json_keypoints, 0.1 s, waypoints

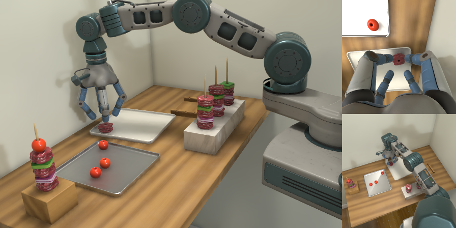R 660 272 65, 0 0 -100, 89 -45 0, 47, tips 0 -33 157, 33 0 157, 0 33 158, -34 0 158. Base. Camera -252 828 507, 68 -62 -40, -69 -72 -5
{"arm": {"points": [660.4, 272.0, 184.8, 630.0, 286.8, 64.9, 689.8, 256.9, 64.7], "thumb": [0.0, -32.9, 157.3], "index": [32.6, 0.0, 157.1], "middle": [0.0, 32.9, 157.5], "ring": [-33.6, 0.0, 158.0]}, "base": [0.0, 0.0, 0.000]}

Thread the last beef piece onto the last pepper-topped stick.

{"arm": {"points": [661.6, 272.8, 151.1, 633.2, 290.3, 31.2, 688.7, 255.0, 30.9], "thumb": [0.0, -33.3, 157.4], "index": [32.7, 0.0, 157.0], "middle": [0.0, 33.0, 157.5], "ring": [-33.7, 0.0, 157.9]}, "base": [-0.7, 0.0, 0.000]}
